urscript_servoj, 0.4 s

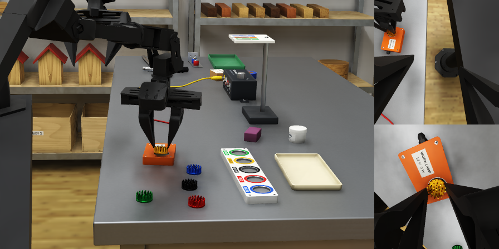R joints 47 41 59 2 77 157, 427 -65 889, 0 5 -100, 94 -35 -2, 26. L joints 46 8 92 30 66 106, 306 83 1025, -15 -51 -85, -94 35 -4, 66. Camera 206 -1199 1263, 22 93 -28, 97 -23 2
servoj([0.8214, 0.7206, 1.0308, 0.0372, 1.3495, 2.7461]) # right
rq_move(154) # right
servoj([0.7958, 0.1373, 1.6059, 0.5319, 1.1576, 1.8423]) # left
rq_move(0) # left

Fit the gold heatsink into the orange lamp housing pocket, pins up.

servoj([0.8206, 0.7430, 1.0054, 0.0361, 1.3671, 2.7505]) # right
rq_move(193) # right
